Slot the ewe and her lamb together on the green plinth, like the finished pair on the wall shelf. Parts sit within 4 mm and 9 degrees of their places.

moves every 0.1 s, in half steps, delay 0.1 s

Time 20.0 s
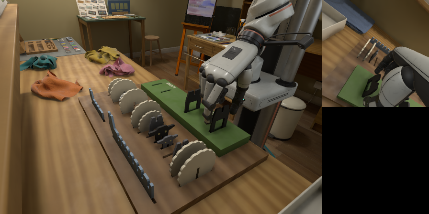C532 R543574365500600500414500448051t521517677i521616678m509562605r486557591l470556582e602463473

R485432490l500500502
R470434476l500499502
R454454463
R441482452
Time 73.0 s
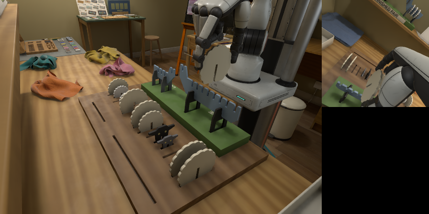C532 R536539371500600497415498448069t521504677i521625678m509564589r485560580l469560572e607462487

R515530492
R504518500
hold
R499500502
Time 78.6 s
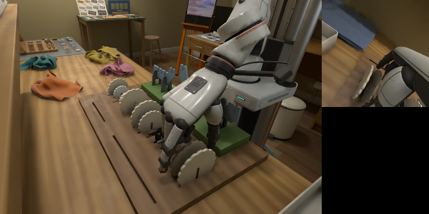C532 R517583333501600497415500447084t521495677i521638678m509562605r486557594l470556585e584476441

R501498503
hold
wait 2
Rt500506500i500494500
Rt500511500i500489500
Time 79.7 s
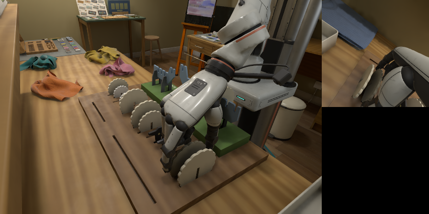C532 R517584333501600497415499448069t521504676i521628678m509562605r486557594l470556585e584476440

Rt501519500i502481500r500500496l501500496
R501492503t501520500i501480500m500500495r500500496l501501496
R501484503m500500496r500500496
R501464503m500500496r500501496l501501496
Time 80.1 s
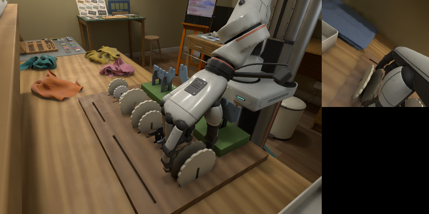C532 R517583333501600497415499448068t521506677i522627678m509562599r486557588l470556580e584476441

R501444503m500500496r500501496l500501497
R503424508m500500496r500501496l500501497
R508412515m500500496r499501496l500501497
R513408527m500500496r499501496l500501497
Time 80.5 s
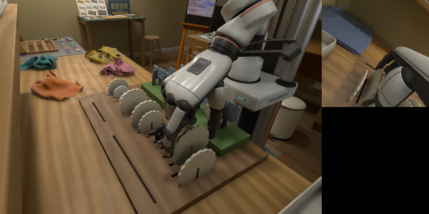C532 R517571334501600497415499448068t521506677i521627678m509562594r486558584l470558576e586473444

R519412539
R525418548m500501497r500502498l500501498
R529424557
R533432564
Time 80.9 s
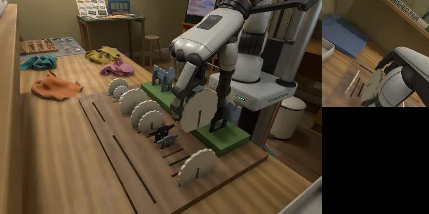C532 R521552342501600496415499448068t521506677i521627678m509563590r486559580l469559573e592468455

R535438567m500501499r499502499
R538442571
R540448576
R539464578
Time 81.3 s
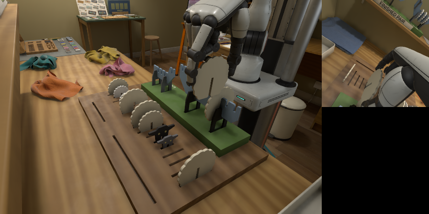C532 R529539356500600496415498448068t521506677i521627678m509564589r485561579l469559572e599463471

R540488581
R534516569
R522540545
R509550522
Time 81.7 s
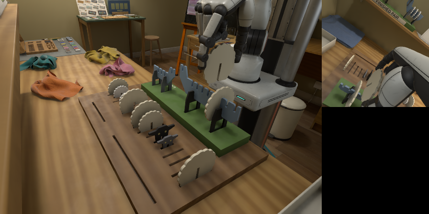C532 R537539371500600496415498448068t521506677i521627678m509564588r485561579l469559572e607462487

R503538508
R500520504
R501508503
hold
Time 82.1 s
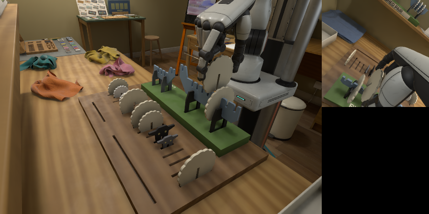C532 R538546373501600497415499448068t521506677i521627678m509564588r485561579l469559572e608462488

hold
hold
R501504503
R501510503
R501522503
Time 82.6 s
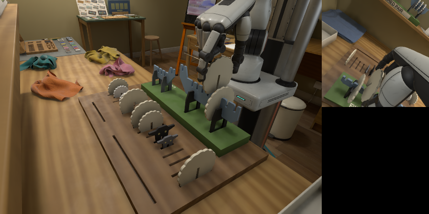C532 R538547373501600497415499448068t521506677i521627678m509564588r485561579l469559572e608462488

R501534503
R501546503
R499548502
R499550502
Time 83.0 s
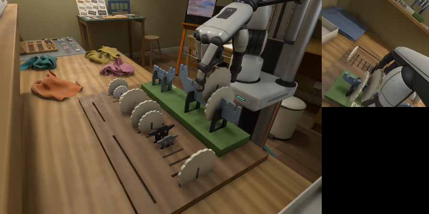C532 R538555373501600497415500447068t521506677i521627678m509564588r485561579l469559572e607462486

R499548502
R501540503
R501528503
hold
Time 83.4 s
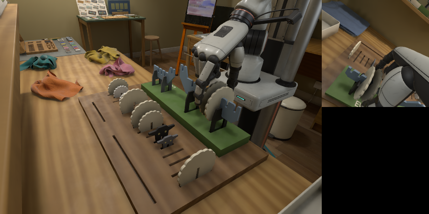C532 R538565373501600497415500447068t521506677i521627678m509564588r485561579l469559572e605462483

R499502502
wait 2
Rt501515500i500486500
Rt500505500i500495500
Rt500499500i500501500
Rt500499500
Rt500498500i500502500
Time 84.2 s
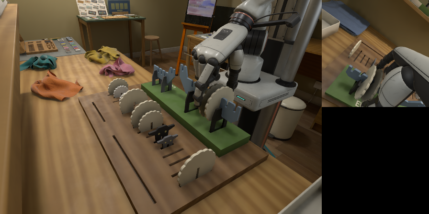C532 R538566373501600497415499447072t521503677i521628678m509564588r485561579l469559572e605462482

Rt500498500i500502500
Rt500495500i500506500m500499503r500499502l500499502
Rt500492500i500509500m500499508r500500505l500500504
Rt500494500m500500510r500499506l500498504
Rm500500509r501495506l501497508
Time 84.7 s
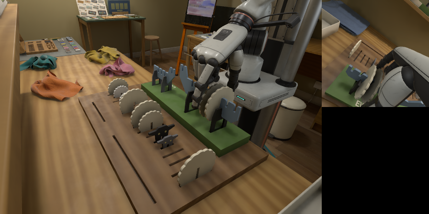C532 R538566373501600497415499448082t521496677i521637678m509563594r485561583l468559575e605462482

R501496503m500500508r500497507l501498505
R501486503m500499506r500500505l501500504
R500472500m500499505r500501505l501500502
R497452496r500500503l501499503
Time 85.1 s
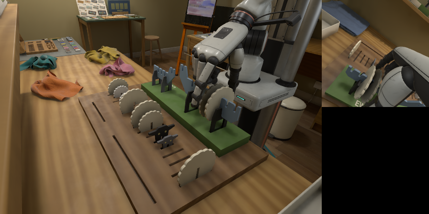C532 R538564373501600497415499448084t521495677i521639678m509562604r486558590l469557581e605462483

R494436490l501499503
R489432470r500499502
R480440447
R472466427
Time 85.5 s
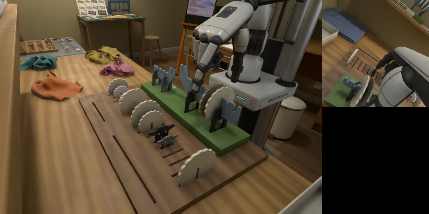C532 R536551368501600497415499448084t521495677i521639678m509562605r486557593l470556584e606462483

R470494418
R469520415
R469534419
R470544422
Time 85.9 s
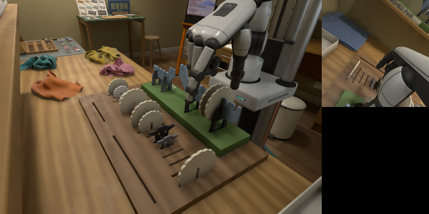C532 R529552348502600498415501448084t521495677i521639678m509562606r486557594l470556585e596465463

R471550425
R473556430
R475562438
R482574448
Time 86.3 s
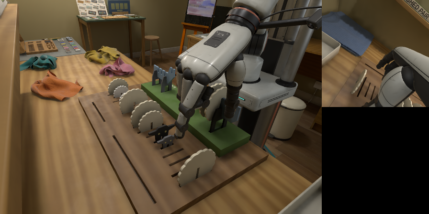C532 R524562334502600498415501447084t521495677i521639678m509562606r486557594l470556585e590470450

R486578461
R491574478
R496562494
R501542503
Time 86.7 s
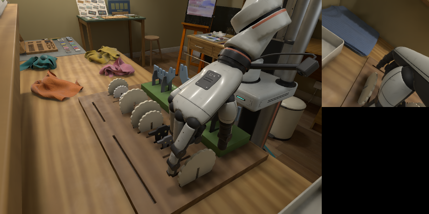C532 R521579326502600498415500447084t521495677i521639678m509562606r486557594l470556585e585477438

R502528505
hold
R501502503
hold
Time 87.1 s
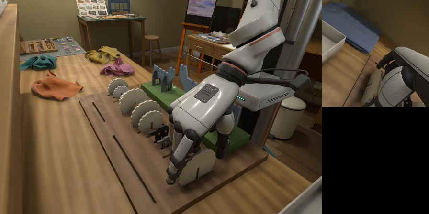C532 R521584326501600497415500448084t521495677i521639678m509562606r486557594l470556585e585478436

hold
Rt500506500i500494500
Rt500511500i500488500
Rt500512500i500488500
Rt500511500i500488500
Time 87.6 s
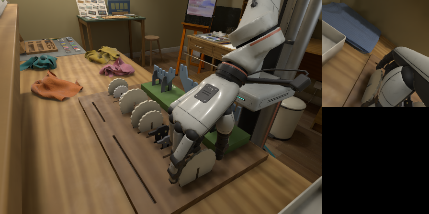C532 R521584326501600497415499447072t521503677i521630678m509562606r486557594l470556585e585478436

Rt500502500i500497500
Rt500509501i501490501m500500497r500501497l500500498
Rt501517501i502483501m500499495r500500496l501500496
Rt501520501i502481501r500500496
R501492503t501520500i501480500m500500495r500500496l501501496
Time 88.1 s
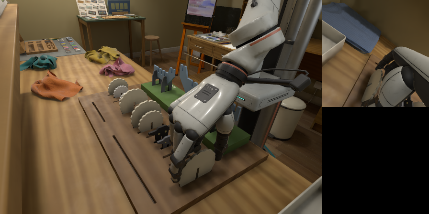C532 R521584326501600497415499448068t521505677i522627678m509561602r486557591l470556582e585478436

R501484503m500500495r500500496l501501496
R501466503r500500496
R501444503m500500496r500501496l500501497
R503422513m500500496r500501496l500501497
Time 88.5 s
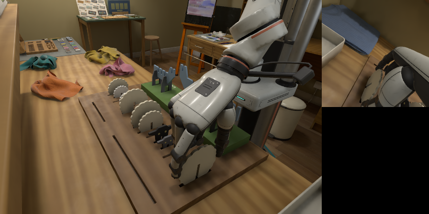C532 R521579326501600497415499448067t522506677i521627678m509561597r486557586l470557578e585477438

R508408529
R512404547m500501496r499501496l500501497
R515410559
R518414570
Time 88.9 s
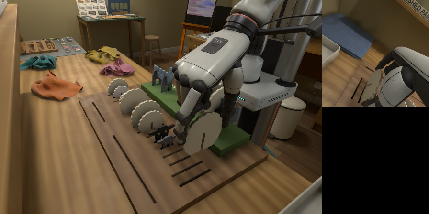C532 R523560333501600496415499448067t522506677i521627678m509562592r486558582l469558574e589471447

R520422575m500502498r500502498l500501499
R523426579
R523430583
R523440588r499502499
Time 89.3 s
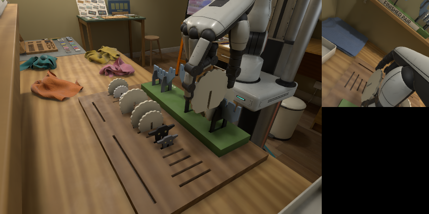C532 R527543349500600496415498448069t522506677i521627678m509564589r486560580l469559573e596465464

R525448596
R526468599
R525498596
R519526577
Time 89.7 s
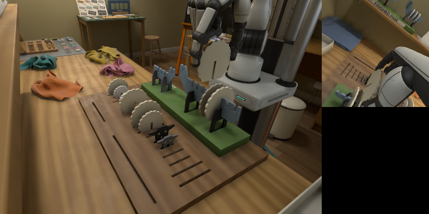C532 R532535369500600496415498448069t522506677i521627678m509564589r485561579l469559573e605462482

R512546551
R506550523
R502540510
R500522504
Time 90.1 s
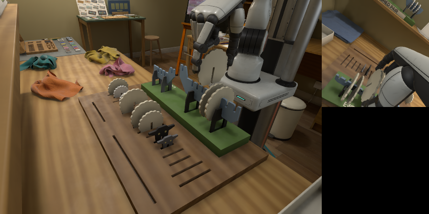C532 R535544378501600496415499447069t522506677i521627678m509564589r485561579l469559573e610462491

R499508502
hold
hold
hold
R501504503
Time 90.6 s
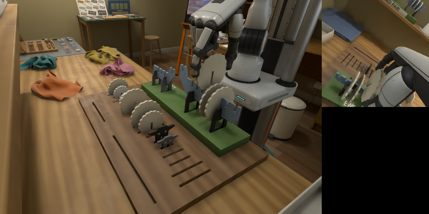C532 R535546378501600497415499448069t522506677i521627678m509564589r485561579l469559573e610462490

R504512502
R502524501
R501536503
R500546504
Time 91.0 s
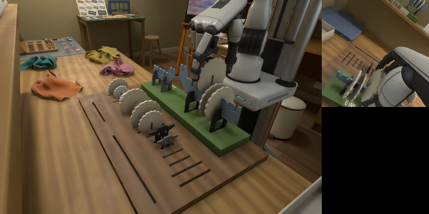C532 R535549378501600497415499448069t522506677i521627678m509564589r485561579l469559573e609462490

R499548502
R499548502
R499548502
R499538502
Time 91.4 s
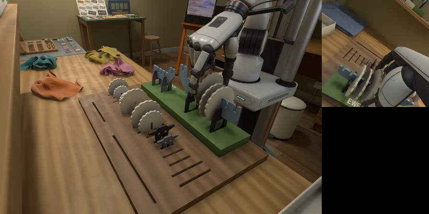C532 R535560378501600497415500447069t522506677i521627678m509564589r485561579l469559573e608462487

R501528503
R501514503
hold
hold
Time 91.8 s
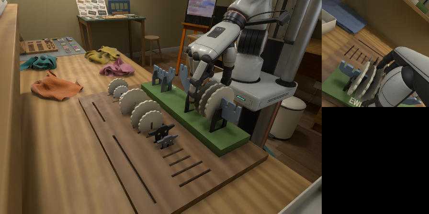C532 R535565378501600497415499448069t522505677i521626678m509564589r485561579l469559573e607462485

Rt501515500i501485500
Rt500505500i500495500
Rt500499500i500501500
Rt500499500i500501500
Rt500498500i500502500
Rt500498500i500502500
Rt500494500i500506500m500499502r500499502l500499502
Rt500492500i500509500m500499508l500500504
Rt500494500m500497511r500497508l500498505
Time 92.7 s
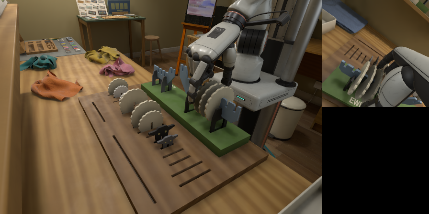C532 R535566378501600497415499448075t521501677i521631678m509564589r485561580l469559573e607462485

Rm500498511r500498505l502497508
R499496502m500500508r501496506
R499486502m500501505r501497505l501500504
R499474502r500498504l500500503
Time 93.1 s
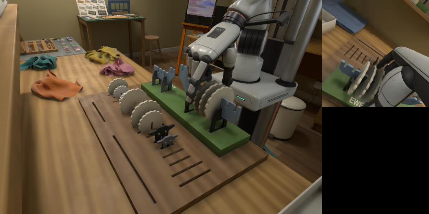C532 R535566378501600497415499447084t521495677i521638678m509561602r486557587l469556581e607462485

R495452502r500500503
R483438503m500500501r500501502
R454438502r500501502l501499501
R425454502
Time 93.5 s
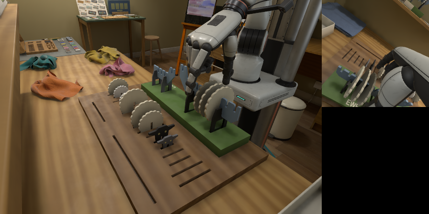C532 R533556378501600497415499448084t521495677i521638678m509562605r486556591l469556584e608462488

R406484504r500501502
R399512505
R403534505
R405546506
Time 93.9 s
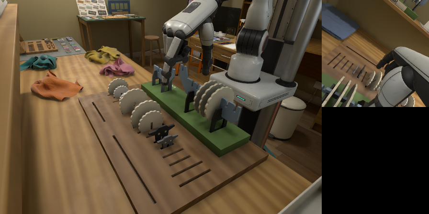C532 R515552379502600497415500447084t521495677i521638678m509562605r486557594l470555585e603462480

R412556505
R419566504
R435578505
R451582504
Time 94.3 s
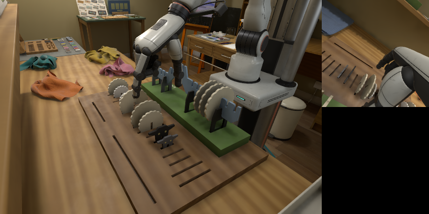C532 R496564379503600498415501447084t521495677i521638678m509562605r486557594l470555585e591464469

R474576503
R492564503
R501544503
R503526504
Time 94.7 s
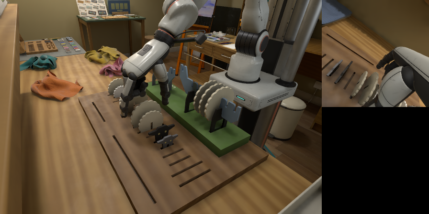C532 R488580379502600497415501447084t521495677i521638678m509562605r486557594l470555585e582468463

R504512502
R504504502
hold
hold
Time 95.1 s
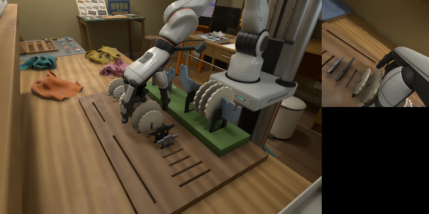C532 R489584380501600497415500448084t521495677i521638678m509562605r486557594l470555585e581468462

hold
Rt500502500i500497500
Rt500508500i500491500
Rt500512500i500488500
Rt500511500i500488500
Rt500511500i500488500
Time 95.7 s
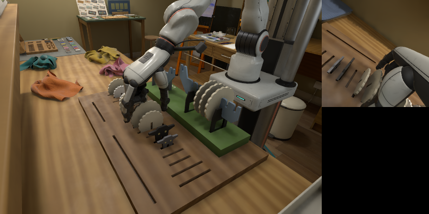C532 R489584379501600497415499447073t522502677i521630678m509562605r486557594l470555585e581468462

Rt500502500i501496500
Rt500510501i501490501m500500496r499501497l500501497
Rt500518501i501483501r500500496l501500496
R501496503t501520501i501481501m500500495r500500496l501501496
R501488503t501521500i501480500m500500495r500500496l501501496
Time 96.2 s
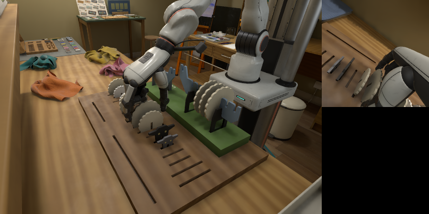C532 R489584379501600497415499447069t521504677i521626678m509562602r486557591l470556582e581468462

R501476503r500500496l501501496
R502454501m500500496r500500496
R506436501m500500496r500501496l500501497
R521422502m500500496r499501496l500501497
